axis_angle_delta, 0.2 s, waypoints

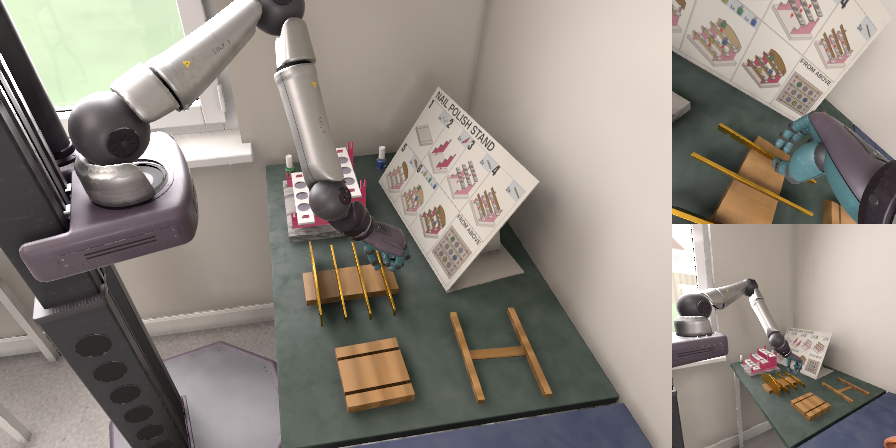R 493 -125 817, 0 1 -100, 97 -24 0, 15, tips 15 32 124, 24 62 125, 6 62 125, -10 40 66, -21 39 59. Base. Camera 157 -725 1544, 27 70 -67, 93 -38 -3

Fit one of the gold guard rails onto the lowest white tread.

position: 0.0 0.1 -2.1; gripper: 1.5; thumb: 0.0 0.0 0.0; index: 0.0 0.0 0.0; middle: 0.0 0.0 0.0; ring: 0.0 0.0 0.0; little: 0.0 0.0 0.0
base: 0.0 0.0 0.0
